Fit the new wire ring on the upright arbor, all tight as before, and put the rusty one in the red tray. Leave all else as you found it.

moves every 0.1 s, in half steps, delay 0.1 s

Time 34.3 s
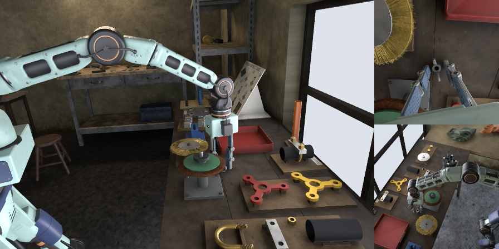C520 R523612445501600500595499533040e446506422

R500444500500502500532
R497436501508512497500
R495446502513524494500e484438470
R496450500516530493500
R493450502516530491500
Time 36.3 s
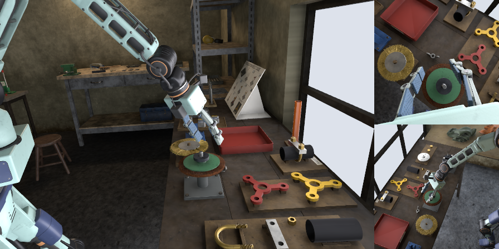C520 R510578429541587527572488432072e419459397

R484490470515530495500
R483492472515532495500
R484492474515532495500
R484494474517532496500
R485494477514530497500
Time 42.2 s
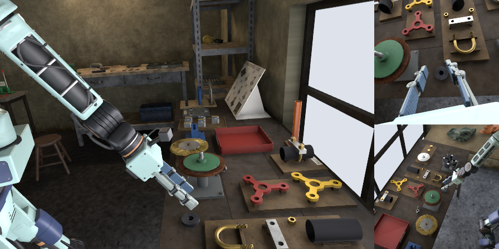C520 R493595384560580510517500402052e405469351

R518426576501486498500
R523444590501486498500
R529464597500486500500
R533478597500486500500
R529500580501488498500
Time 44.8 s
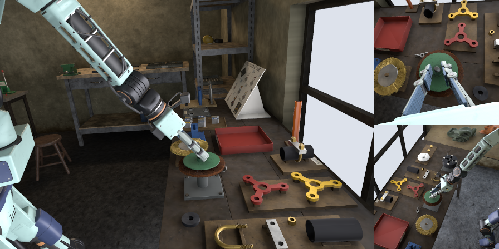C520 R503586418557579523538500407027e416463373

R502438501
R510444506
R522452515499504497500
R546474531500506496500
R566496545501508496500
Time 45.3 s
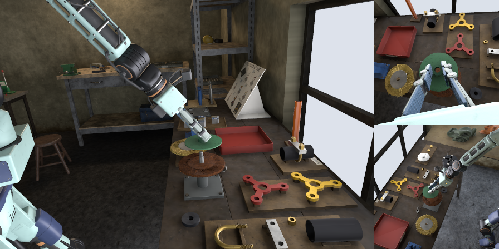C520 R506570421558579522536500407027e407452386

R578518554501508496500
R579530557500508496500
R576540553500508496500
R574550553500508496500
R571558549502510494500
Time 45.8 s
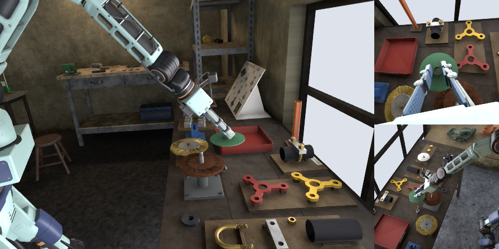C520 R527577435561577518530499404027e421461405

R567564548502510494500
R564566544501508496500
R562568544500508496500
R558572540500508494500
R551574535502508494500
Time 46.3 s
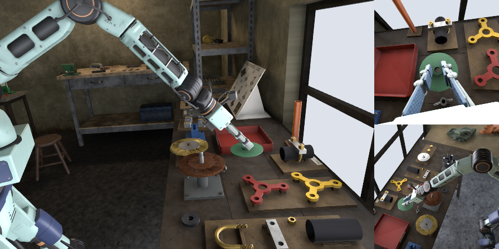C520 R545595448565575514522499403027e436481421

R535568520501506496500
R518556509501506498500e520554510
R504540500e515534495
R501528496501502498523e511522487
R500516496e506512490
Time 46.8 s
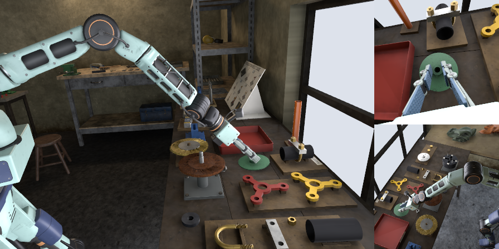C520 R551610453568573512518499402028e442498428

R498508499
hold
hold
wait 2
R498476499498498499500
R496452499493498497492
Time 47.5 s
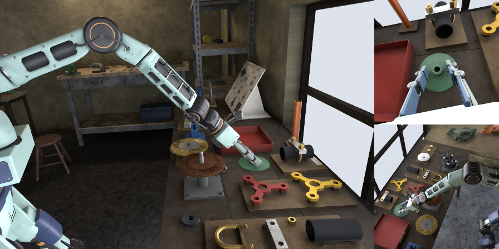C520 R551611452568573512518500402050e443500427

R486440499481496493500
R472446500471494491500
R457454494468494489500
R444464489466494487500
R434474487466494487500
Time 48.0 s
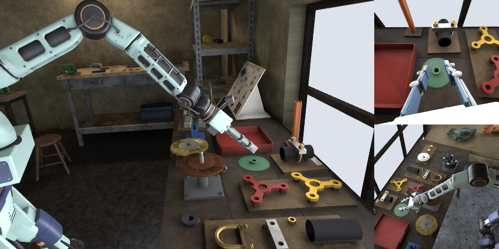C520 R546598452572569502522481404042e434488439

R429480489468494488500
R427482489466494487500e450474551
R428482487466494487500
R427482489466494489500
R428482487466494489500
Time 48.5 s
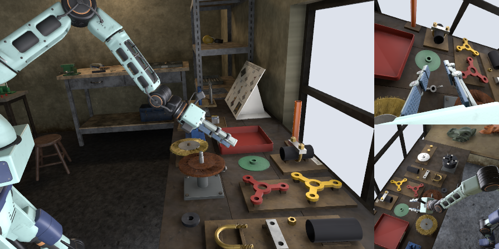C520 R527591449581558488523451416042e421479449

R427484489466494487500
R427486489466494487500
R427490489466496487500
R429494489466496487500e455520553
R428498487466494487500e457528556
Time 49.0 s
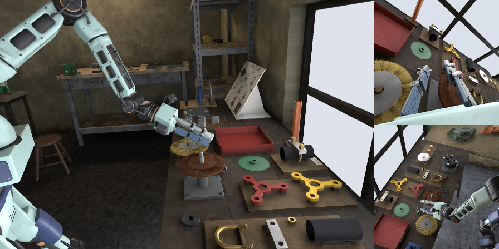C520 R507587445588543478520425437042e410477460

R431500484466494487500
R433502480468494488500
R437504475468494488500
R441506469466496487500
R447510466466496487500
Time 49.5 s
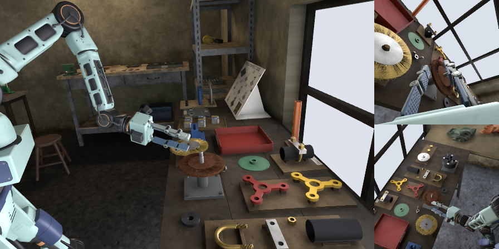C520 R488587440593524473514408463042e400487474

R449514461466494487500
R453514456468494488500
R457514455470496488500
R462514459474496490500
R479508477484498492500
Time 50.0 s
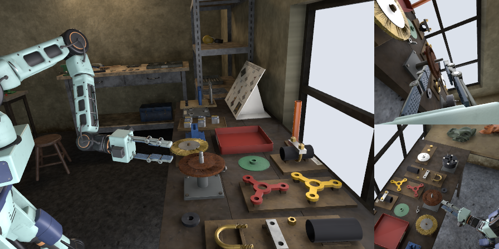C520 R475590430596505474503400493042e395508485

R494502493
R500500500500500500500
hold
hold
R519516497500500500497
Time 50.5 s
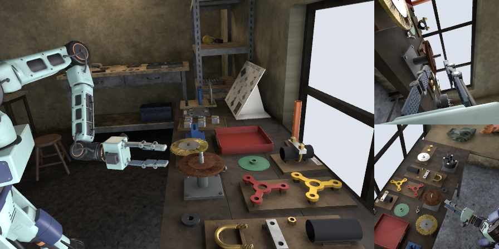C520 R472591427597500475500400501042e394515486

R534530494
R542526493
R538516491
R535508492e515506495
R533504492e513508494
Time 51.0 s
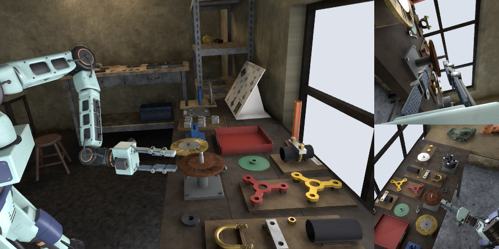C520 R480596425597499475500400501039e400520485

R519502495
hold
hold
R499500502500500500461
hold
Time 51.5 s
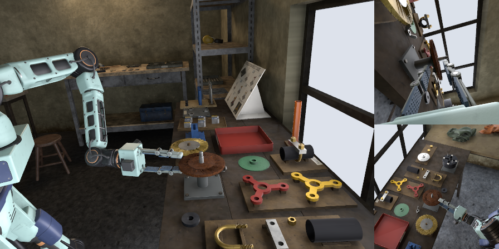C520 R485596424597500475500400501039e401521484

hold
hold
hold
hold
hold
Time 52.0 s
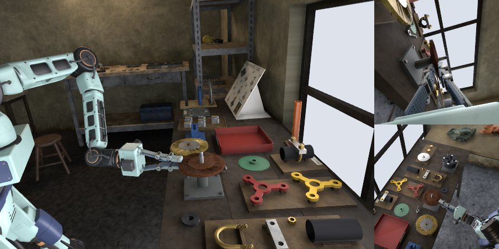C520 R485596424597500475500400500012e401521484

hold
hold
hold
R500474500
R500448500
R500430500
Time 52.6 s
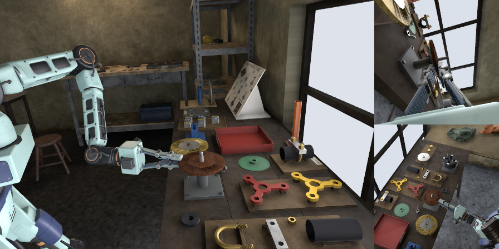C520 R485593424597501475501400500011e401519484

R502430501
R505430504500498500500
R510432513500494504500
R524448533500490506500
R540470557499488508500e482450485
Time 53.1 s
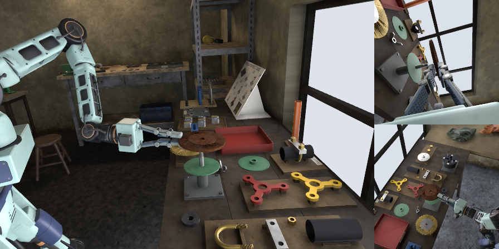C520 R486575426597505478505400500011e397498480

R554492577498486510500
R561506586500486511500
R563514587502486511500
R564514589502484511500
R563514591500484511500e513500494
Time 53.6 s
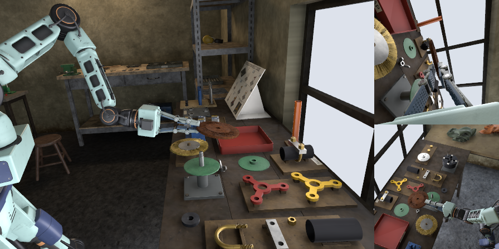C520 R501575447598517490517402501011e396487476

R563516591499484513500e515506495
R561518591501484513500e519510495
R562518589502486511500
R563520591500486511500
R562522589502486511500
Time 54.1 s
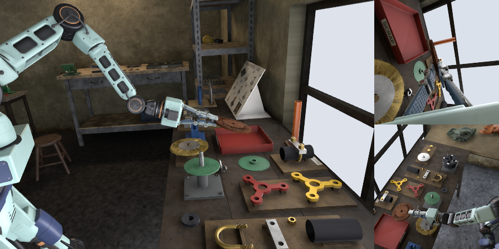C520 R519580472595530503530405504011e401487474

R562520589502484511500
R559518585502484511500
R552518576501488509500e529536498
R539512558502490505500e523536502
R521506534501494503500e515522500
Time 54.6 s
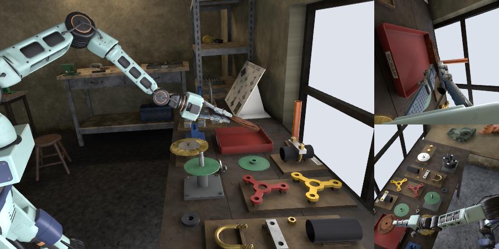C520 R535585494590541515540409508011e409494472

R509502510
hold
hold
R501526503501500496500
R502548505
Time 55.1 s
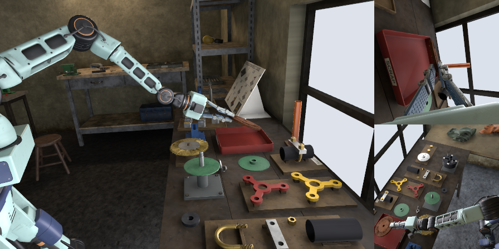C520 R537586497589541517541409508011e411497471

R503552503
R501538503
R500532500
R502528501502500501520
R504506500
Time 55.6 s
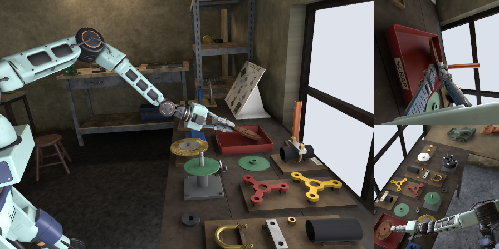C520 R537598498590541517540409508011e414506473

R508486501500500500522
R506484502
hold
hold
R500502500
R500514500498500510500
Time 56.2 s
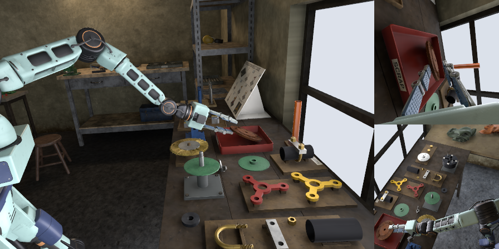C520 R539596498590541517540409508036e415506472

R500526500496500522500
R501530498495500528500
R501530498496500526500
R498530499494500526500
R498530499494500526500
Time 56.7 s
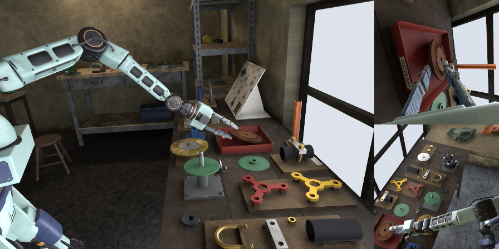C520 R539603498581557515556418511036e418506470

R499516502498500516500
R501504498
hold
hold
hold
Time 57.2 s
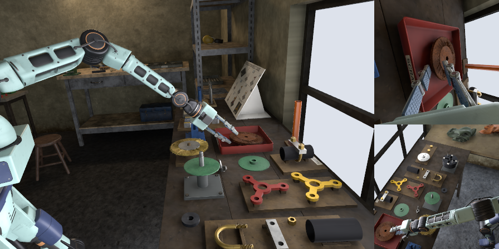C520 R538607498573567514566426512036e419508469

R487484499
R475472497
R472462495
R476466495
R482464497
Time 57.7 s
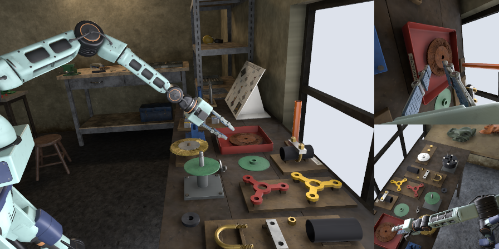C520 R534601497573566514565425512036e417501469

R484460498500500500506
R477452493500500496500
R466448487501500487500
R442456477503500482500e460438493
R421470467504500478500e455440493
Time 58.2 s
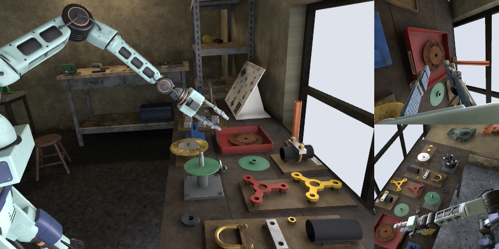C520 R528590495576563514562422512042e410489468

R408484460504500478500
R405492457504500478500
R402496455505502476500
R403496456503502475500e456500526
R405496458502500477500e455510532
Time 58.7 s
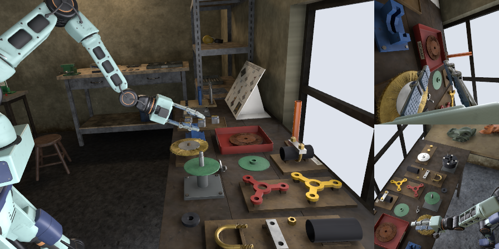C520 R501585483589543517542410508042e400477467

R403496456504502478500e460520536
R402500453505502476500e466536543
R408510451504502474500e468560554
R413526449504502474500e476596561
R420538447505502472500e481624566
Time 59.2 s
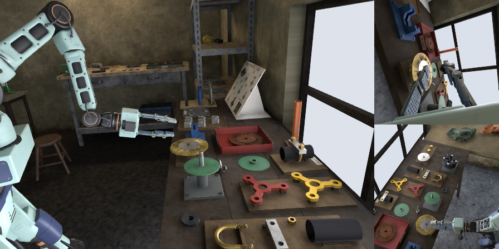C520 R475585471596522518522403504042e390484477

R436544454504502474500e489630556
R454540463504500480500e489616539
R475526475503500488500
R492510493
hold
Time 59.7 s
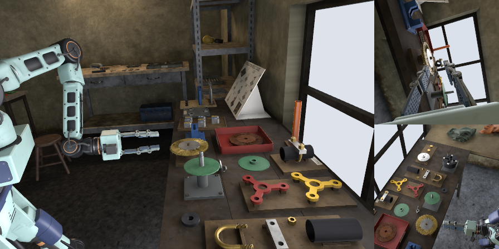C520 R462593462598505519505400501042e386512489

hold
R516524502500502500497
R530546505500502500497
R538546506
R540534507
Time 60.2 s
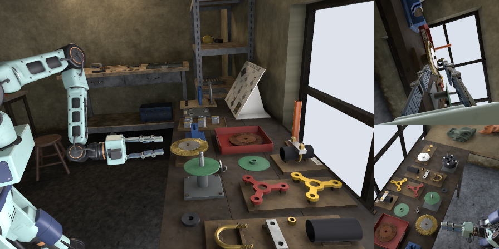C520 R466600463598504518504400501039e389517489

R542520508
R540510507
R524504505
hold
hold
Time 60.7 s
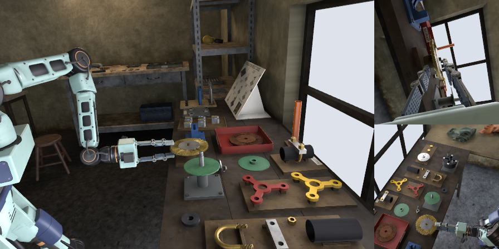C520 R475604465598505518505400501039e394521487

R500500500499500502461
R500500500
hold
hold
hold
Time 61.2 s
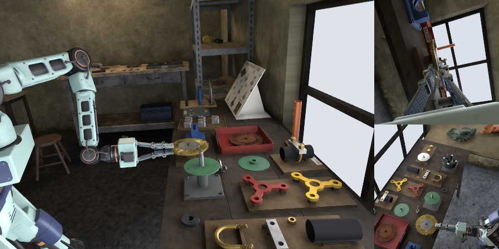C520 R475604465598506518505400501012e394520487

hold
hold
hold
R500476500
R500450500
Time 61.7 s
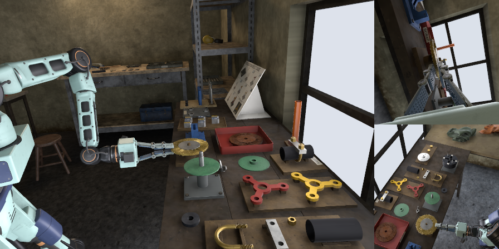C520 R475603465598505518505400501011e394521487

R502430494501504498500
R506426485500508494500e486440492
R512428458500516494500e492446488
R517432429501520492500
R523438408501524492500
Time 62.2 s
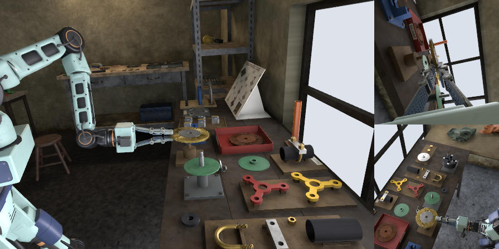C520 R476586458599506509505400501011e392503485

R525450402500528494500
R527462399498530493500
R524474400499528491500
R522492412500524494500e531520491
R515508433500520494500e527530498
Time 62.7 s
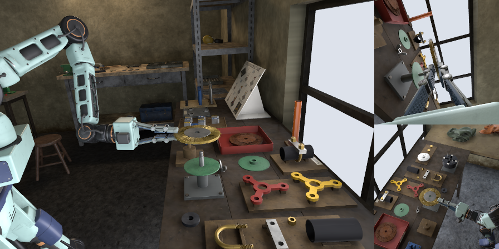C520 R483576432599501484501400500011e400496478

R508526458500514496500
R503538482499508497500
R500528496
R500510500
hold
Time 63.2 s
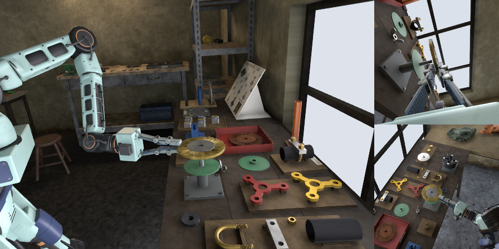C520 R485582424597499475499400501011e405504479

hold
R499498502499502497500
hold
R500500500
R498502499
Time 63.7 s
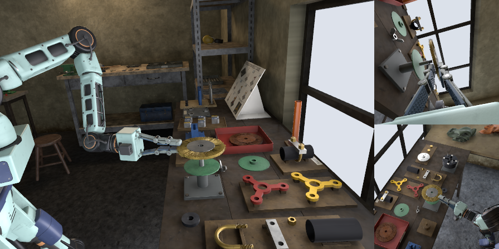C520 R485582424597499474499400501011e405504479

R498504499
R498508499
R500510500
R500510500
R500510500
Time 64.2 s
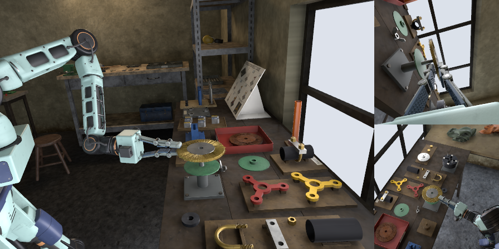C520 R485584424597499474499400501011e406506479

R500508500
R500508500
R500508500
R498510499
R499510497
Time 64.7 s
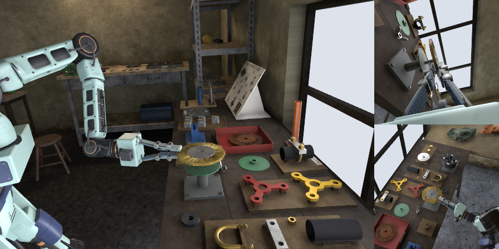C520 R485587424597499474499400501011e406509479

R501508498
R500508500
R498510499501500498500
R500510500
R500510500
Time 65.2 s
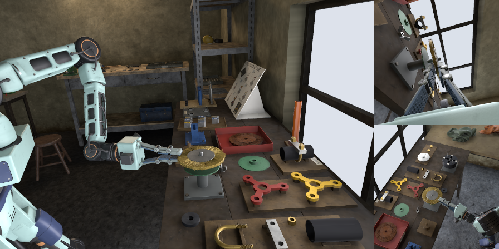C520 R485590424597499475499400501011e407512479

R500508500
R498508499
R498510499
R500510500
R500510500
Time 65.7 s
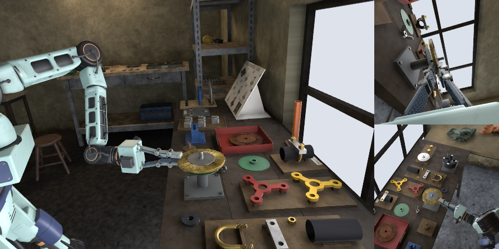C520 R485593424597499475499400501011e408516480

R500510500
R498508499
R498508499
R500510500500500500525
hold
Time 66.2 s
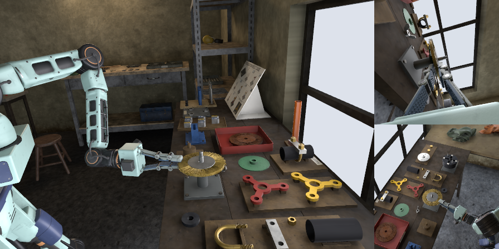C520 R485596424597499475499400500011e408518480

hold
hold
hold
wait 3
R476500506
R454500512500500500516
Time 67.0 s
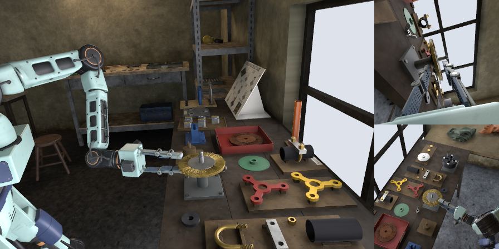C520 R485596424597499475499400500036e409519480

R449498516507500503500
R455498517517500507500
R473494520527500508500
R495488524532500511500
R516480526534500513500
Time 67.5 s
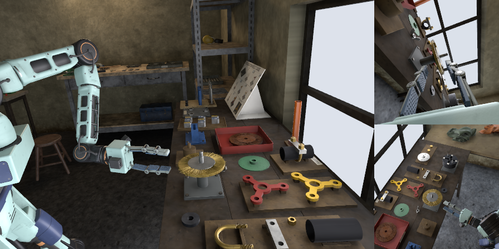C520 R473596428597506475503401489052e404512481

R530478529534498513500
R540476529532498512500
R549476530532500512500e507418454
R556476528534502513500
R557480524534500513500
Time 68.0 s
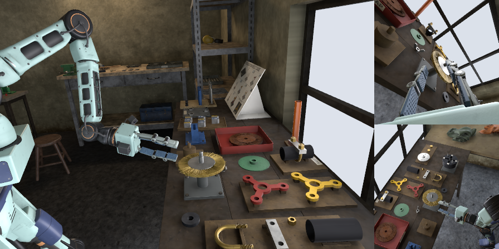C520 R482590436595524480514410459052e407489471

R557486520532502512500
R557490518531502514500
R555496517533504515500
R555500513533504515500
R558502516531506514500
